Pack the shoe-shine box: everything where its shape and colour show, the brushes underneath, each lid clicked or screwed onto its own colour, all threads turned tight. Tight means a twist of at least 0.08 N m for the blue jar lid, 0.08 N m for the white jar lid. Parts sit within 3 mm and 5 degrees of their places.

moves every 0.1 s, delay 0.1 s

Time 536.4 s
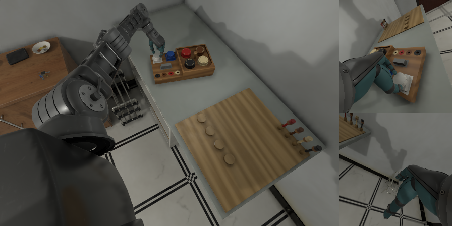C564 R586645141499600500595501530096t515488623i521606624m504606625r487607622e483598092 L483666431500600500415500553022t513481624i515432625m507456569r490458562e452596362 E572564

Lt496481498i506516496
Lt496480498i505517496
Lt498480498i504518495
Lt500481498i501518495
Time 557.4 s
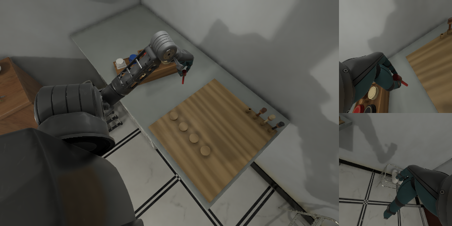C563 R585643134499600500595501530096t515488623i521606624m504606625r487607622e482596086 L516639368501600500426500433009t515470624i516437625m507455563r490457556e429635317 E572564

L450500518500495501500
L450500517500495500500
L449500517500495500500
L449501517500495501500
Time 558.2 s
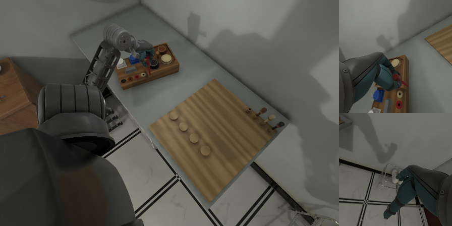C563 R585643134499600500595501530096t515488623i521606624m504606625r487607622e482596086 L472639383501600500436501423009t515470624i516437625m507455563r490457556e411633301 E572564

L455511516500495500500
L463519513500496500500
L478524507500497501500
L491522503
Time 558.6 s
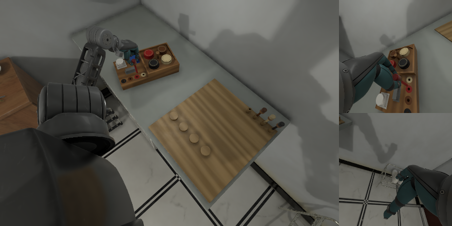C563 R585643134499600500595501530096t515488623i521606624m504606625r487607622e482596086 L455644389501600500441501419009t515470624i516437625m507455563r490457556e407632296 E572564

L498514501
hold
hold
hold
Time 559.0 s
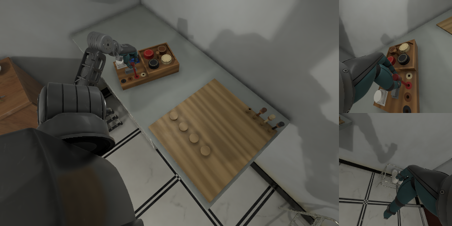C563 R585643134499600500595501530096t515488623i521606624m504606625r487607622e482596086 L453649390500600500442500419009t515470624i516437625m507455563r490457556e407633293 E572564

L501500500
L501502500
L502504501499500500500
L502505500
L501505500499500499500
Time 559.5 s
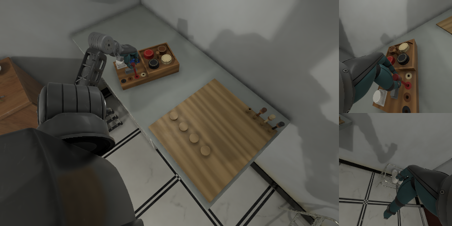C563 R585643134499600500595501530096t515488623i521606624m504606625r487607622e482596086 L454650390500600499442500419009t515470624i516437625m507455563r490457556e407633293 E572564

L500505500
L500505500
L500505500
L500505500
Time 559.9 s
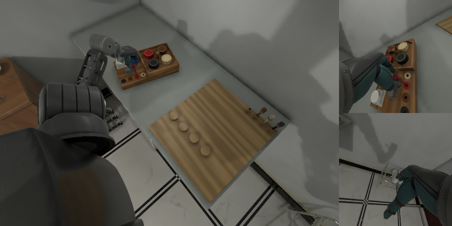C563 R585643134499600500595501530096t515488623i521606624m504606625r487607622e482596086 L454653390501600499442500419009t515470624i516437625m507455563r490457556e408633293 E572564

L500505500
L500505500
L500506500
L500506500
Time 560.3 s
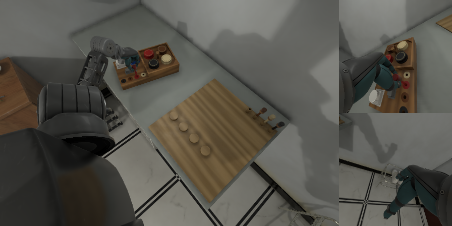C563 R585643134499600500595501530096t515488623i521606624m504606625r487607622e482596086 L454655390501600499442500419009t515470624i516437625m507455563r490457556e408634292 E572564

L500505500
L500505500
L500506500
L500506500
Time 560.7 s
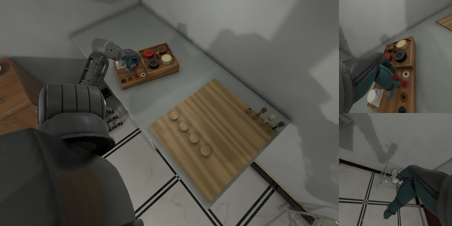C563 R585643134499600500595501530096t515488623i521606624m504606625r487607622e482596086 L454658390501600499442500419009t515470624i516437625m507455563r490457556e409634291 E572564

L500505500
L500505500
L500505500
L500505500
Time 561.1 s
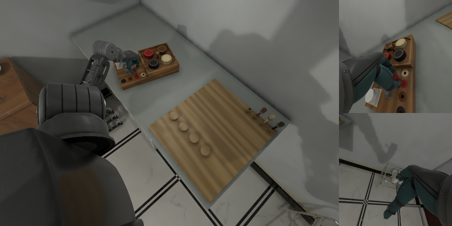C563 R585643134499600500595501530096t515488623i521606624m504606625r487607622e482596086 L454660390501600499442500419009t515470624i516437625m507455563r490457556e409635290 E572564

hold
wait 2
Lt501491498i501509498
Lt500497499i500503499
Lt500501500i500499500
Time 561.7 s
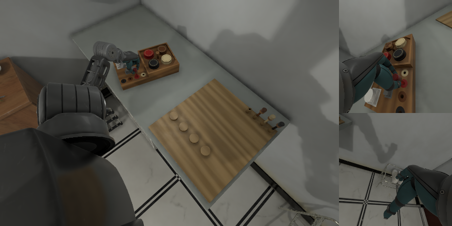C563 R585643134499600500595501530096t515488623i521606624m504606625r487607622e482596086 L454660390501600499442500419009t515470624i515437625m507455563r490457556e409635290 E572564

Lt500503500i500497500
Lt500505500i500495500
Lt500509500i500491500m500502503r500502504
Lt500507500i500493500m500500506r500503506
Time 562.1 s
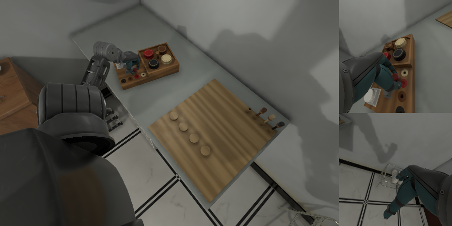C563 R585643134499600500595501530096t515488623i521606624m504606625r487607622e482596086 L454661390501600499442500419014t515473624i515434625m507455563r490457556e409635290 E572564

Lt500504500i500496500m500500506r500502508
Lm500500506
Lm499501505r500500504
L500498500m499501504
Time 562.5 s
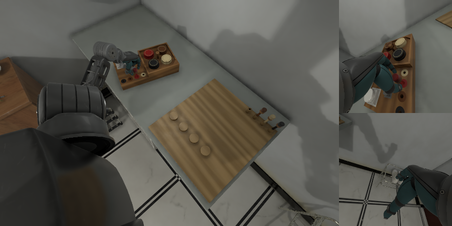C563 R585643134499600500595501530096t515488623i521606624m504606625r487607622e482596086 L454661390501600499442500419023t515479624i515427625m507455570r490460563e409635290 E572564

L500487500
L502474499500501500500m500500502r500500501
L511464495500505500500
L523464490500509500500
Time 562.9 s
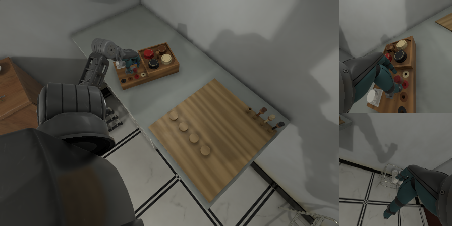C563 R585643134499600500595501530096t515488623i521606624m504606625r487607622e482596086 L455655389501600499441500419023t515480624i515427625m506457574r490460565e408634292 E572564

L536474484500514500500
L545487479500517500500
L548495477500518500500
L549498477500519500500
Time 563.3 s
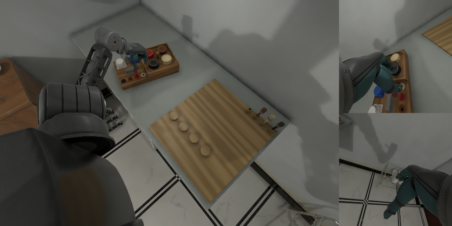C563 R585643134499600500595501530096t515488623i521606624m504606625r487607622e482596086 L471644382500600499425500434023t515480624i515427625m506457574r490460566e408632299 E572564

L549500478500518499500
L550500478500517499500
L550500477500517499500
L550500477500516500500
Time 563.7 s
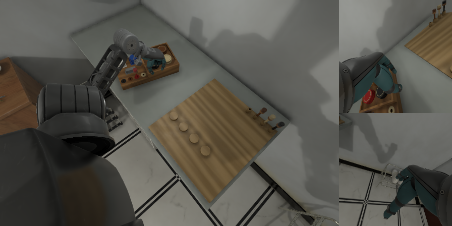C563 R585643134499600500595501530096t515488623i521606624m504606625r487607622e482596086 L489644373500600499412500453023t515480624i515427625m506457574r490460566e411632304 E572564

L550500478500514500500
L550499478500513499500
L549499477500512499500
L549500477499511499500e528502521
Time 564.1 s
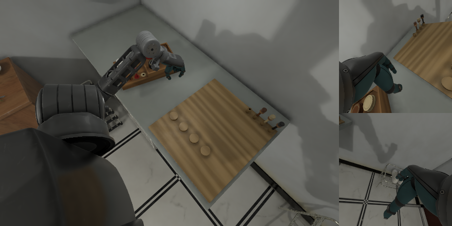C563 R585643134499600500595501530096t515488623i521606624m504606625r487607622e482596086 L511644363500600500404500473023t515479624i515427625m506457574r490460566e419632314 E572564

L550500477499510500500e532502520
L550500477500509500500
L550500477500508499500
L549500477500507499500
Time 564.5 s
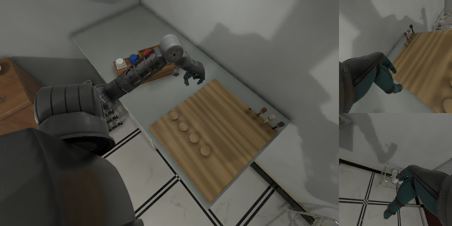C563 R585643134499600500595501530096t515488623i521606624m504606625r487607622e482596086 L532644353499600499401499488023t515479624i515427625m506457574r490460566e432632323 E572564

L549499477500506499500
L550499478500505499500
L550500477500504500500
L549500476500503500500
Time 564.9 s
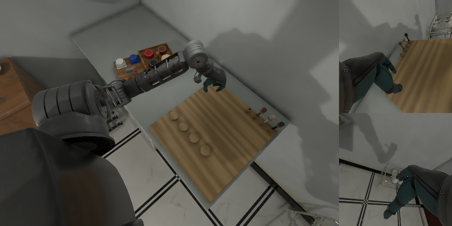C563 R585643134499600500595501530096t515488623i521606624m504606625r487607622e482596086 L553644343500600499400500497023t515479624i515427625m506457574r490460566e449632329 E572564

L549500477500502499500e546501493
L550500477e547501489
L550499476
L549499477501499500500
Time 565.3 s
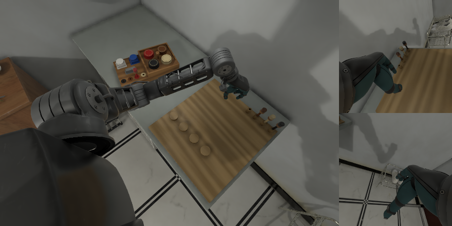C563 R585643134499600500595501530096t515488623i521606624m504606625r487607622e482596086 L574644333500600499400500501023t515479624i515427625m506457574r490460566e469632327 E572564

L549500477501498500500
L550500477500497499500
L550500476500496499500
L549500477500494499500
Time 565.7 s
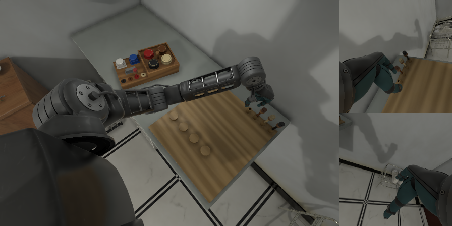C563 R585643134499600500595501530096t515488623i521606624m504606625r487607622e482596086 L598644322500600500400500497023t515479624i515427625m506457574r490460566e493627318 E572564

L549500477500494499500
L548501477500494500500e539477481
L546505478501494500500e535470490
L540510482501494499500e530472491
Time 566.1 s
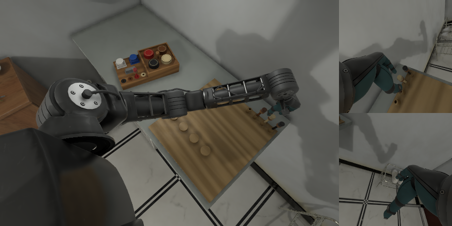C563 R585643134499600500595501530096t515488623i521606624m504606625r487607622e482596086 L619644312499600500401499489023t515479624i515427625m506457574r490460566e510616311 E572564

L525516489500496499500e518484491
L511520494
L502515499
L500506500
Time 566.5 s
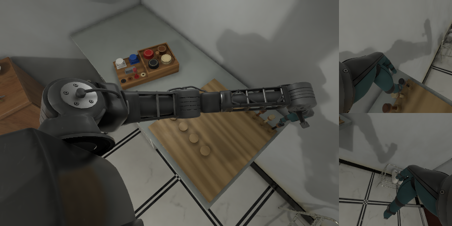C563 R585643134499600500595501530096t515488623i521606624m504606625r487607622e482596086 L628650308500600500401500484023t515479624i515427625m506457574r490460566e515612308 E572564

hold
hold
L500511502i500501500
L501521503499500501500t500495499i500505499m500500499r500500499
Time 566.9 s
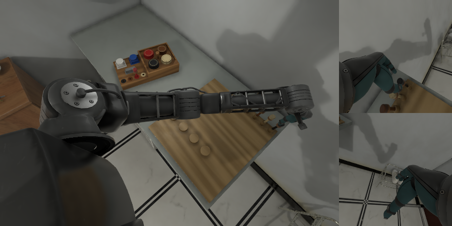C563 R585643134499600500595501530096t515488623i521606624m504606625r487607622e482596086 L629651308500600500401500484023t515479624i515427625m506457574r490460566e515612308 E572564

L501523502t501500500i500501500m501500500r500500501
L501518500t500495499i500504499m500500499r500500499
L500511500t500501501i500499501m500500501r500500501
Li500499500
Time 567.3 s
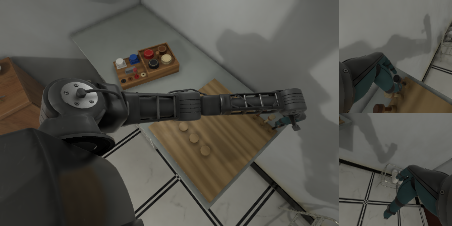C563 R585643134499600500595501530096t515488623i521606624m504606625r487607622e482596086 L629659308499600499401499484020t515477624i515429625m507457574r490460566e515613306 E572564

L500500500
hold
Lt500494500i499504500
hold
Lt500494500i500504500
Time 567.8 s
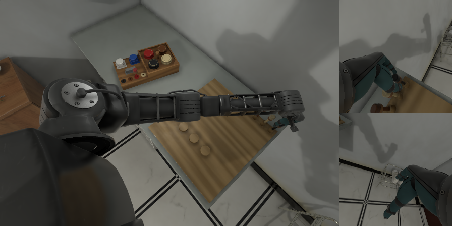C563 R585643134499600500595501530096t515488623i521606624m504606625r487607622e482596086 L629661308499600499401499484020t515477625i515429625m506457575r490460567e515613306 E572564

Lt500495500i500505500
Lt500495500i500505500
hold
Lt500498499i500502499
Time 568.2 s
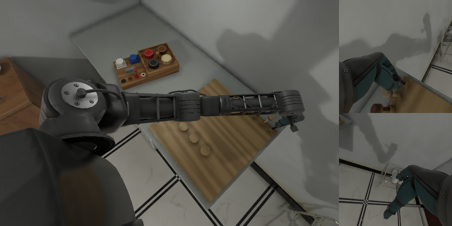C563 R585643134499600500595501530096t515488623i521606624m504606625r487607622e482596086 L629661308499600499401499484010t515470625i515434625m506457575r490460567e515613306 E572564

Lt500494498i501507498m500500498r500500498
Lt501489497i502511497m500500497r500500497
Lt501487496i502512497
L500498500i502512497m500500497r500500497
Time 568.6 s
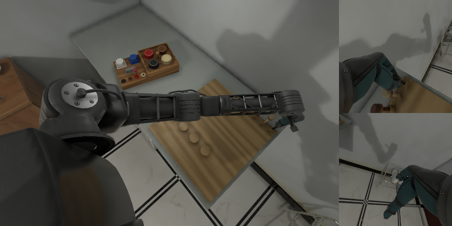C563 R585643134499600500595501530096t515488623i521606624m504606625r487607622e482596086 L629661308499600499401499484009t515469624i515435625m506457573r490460565e515613306 E572564

L500486500t501487496m500500497r500500497
L499471500m500500497
L497457502t501488497m500500497r500500497
L492450504500501500500
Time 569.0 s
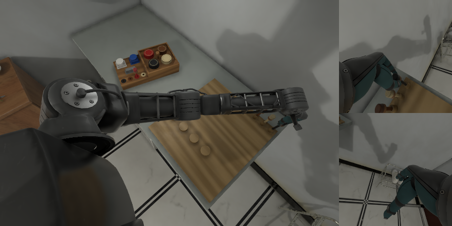C563 R585643134499600500595501530096t515488623i521606624m504606625r487607622e482596086 L629655308499600499401499484008t515468624i516435625m507456570r490460561e515612307 E572564

L482450508500503500500m500500497r500499497
L471455512500505500500
L461466517500506501500m500500497r500499498
L454476520500507501500
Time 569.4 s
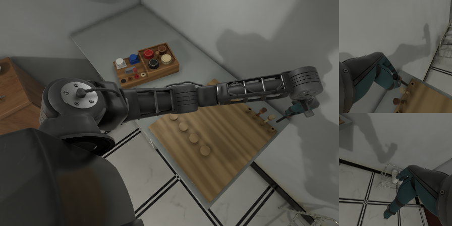C563 R585643134499600500595501530096t515488623i521606624m504606625r487607622e482596086 L622634311500600500401500488008t515468624i516435625m507456566r490459558e511612314 E572564

L450487521500508501500m500499497r500499498
L447494521499508501500
L447498522499508501500
L447500523500507500500
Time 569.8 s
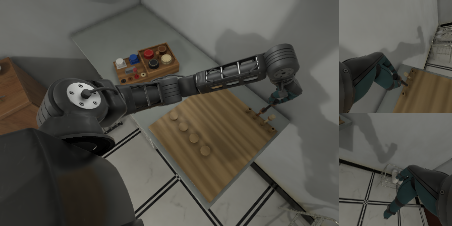C563 R585643134499600500595501530096t515488623i521606624m504606625r487607622e482596086 L601627320500600500400500499008t515468624i516435625m507456563r490458556e497618326 E572564

L447501522500506500500
L446502522500505501500
L446501522
L447501522499502501500
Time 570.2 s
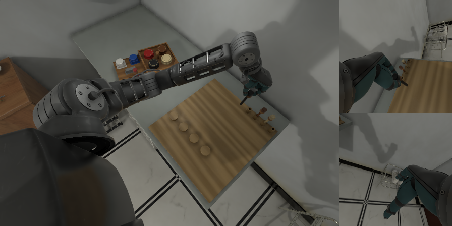C563 R585643134499600500595501530096t515488623i521606624m504606625r487607622e482596086 L578626329500600500400500508008t515468624i516435625m507455563r490458556e477622335 E572564

L447501521
L447501521
L447501521
L447501521500499500500
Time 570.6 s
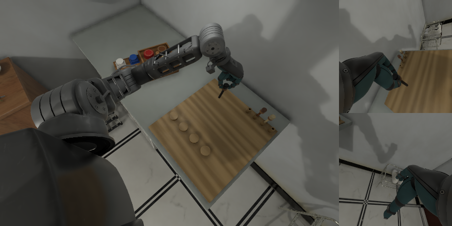C563 R585643134499600500595501530096t515488623i521606624m504606625r487607622e482596086 L556627338500600500400500510008t515468624i516435625m507455563r490458556e454622339 E572564

L447500520500497500500
L446500520500496501500
L446501520500496501500
L447501520500495501500
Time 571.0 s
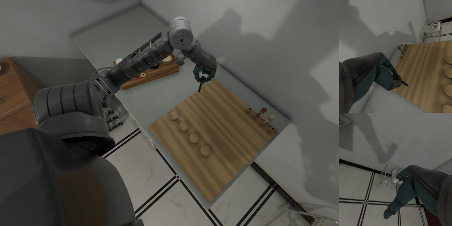C563 R585643134499600500595501530096t515488623i521606624m504606625r487607622e482596086 L533626347500600500400500506008t515468624i516435625m507455563r490458556e434623335 E572564

L447501520500493501500
L446501520500492501500
L446501520500491501500
L446501520500491500500
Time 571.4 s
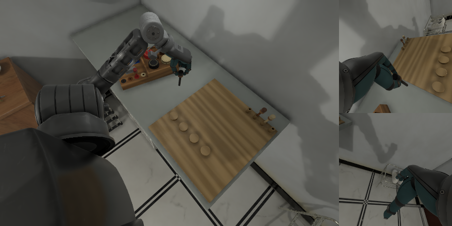C563 R585643134499600500595501530096t515488623i521606624m504606625r487607622e482596086 L510626356500600500400500497008t515468624i516435625m507455563r490458556e420627323 E572564

L446501519500490500500
L446501519500489501500
L446501519500488501500
L446501519500487501500
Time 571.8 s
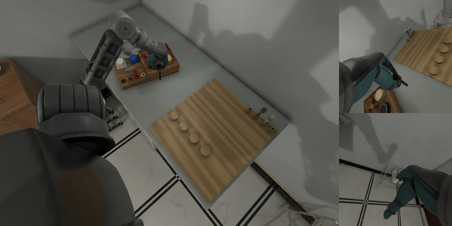C563 R585643134499600500595501530096t515488623i521606624m504606625r487607622e482596086 L487626364500600500401500483008t515468624i516435625m507455563r490458556e411629311 E572564

L447501518500485501500
L447501518500484500500
L446503518500484500500
L447506517500484501500
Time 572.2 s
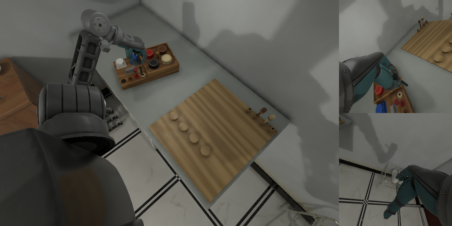C563 R585643134499600500595501530096t515488623i521606624m504606625r487607622e482596086 L461627373500600500409500460008t515468624i516435625m507455563r490458556e405630300 E572564

L450515517500485501500e498503482
L454524515500486500500
L464535511500489500500
L475541508500492501500
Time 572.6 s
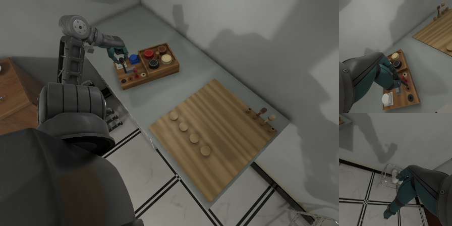C563 R585643134499600500595501530096t515488623i521606624m504606625r487607622e482596086 L443633379501600500418500443008t515468624i516435625m507455563r490458556e405631294 E572564

L487537505
L496528502
L500515500501499500500
hold
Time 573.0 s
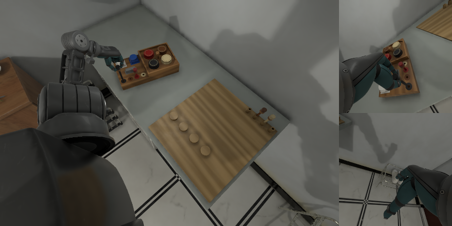C563 R585643134499600500595501530096t515488623i521606624m504606625r487607622e482596086 L435649382500600500422500437008t515468624i516435625m507455563r490458556e407634286 E572564

hold
hold
L500500500
L500502500
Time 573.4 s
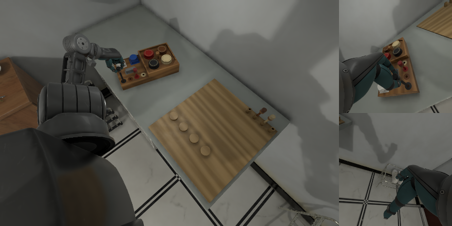C563 R585643134499600500595501530096t515488623i521606624m504606625r487607622e482596086 L436649381500600500423500436008t515468624i516435625m507455563r490458556e407634286 E572564

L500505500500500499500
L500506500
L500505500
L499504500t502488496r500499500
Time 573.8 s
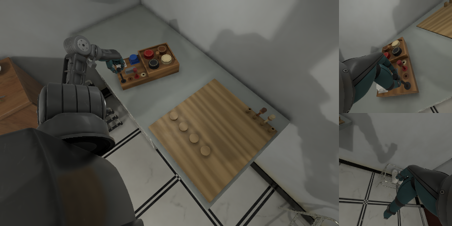C563 R585643134499600500595501530096t515488623i521606624m504606625r487607622e482596086 L436651381501600500423501436008t515468624i516435625m507455563r490458556e407634285 E572564

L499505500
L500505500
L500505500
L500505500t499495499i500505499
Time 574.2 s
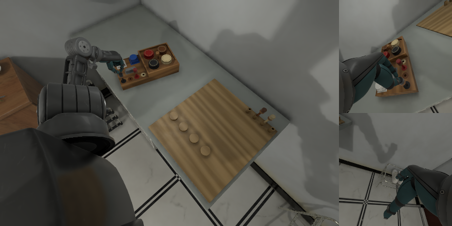C563 R585643134499600500595501530096t515488623i521606624m504606625r487607622e482596086 L435653381501600500423501436000t517459621i517445623m507455563r490457556e408634285 E572564

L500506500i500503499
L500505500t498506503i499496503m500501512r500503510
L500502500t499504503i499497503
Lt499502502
